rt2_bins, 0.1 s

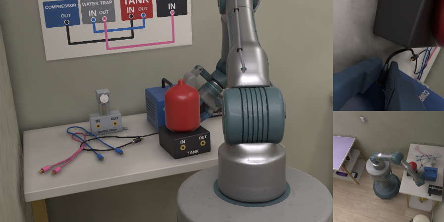R 569 174 42, -27 68 -69, -26 64 73, 12. Base. Camera -914 107 606, 94 8 -33, 6 -100 -5

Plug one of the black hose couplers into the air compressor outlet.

0 128 128 128 129 128 128 255 128 128 128
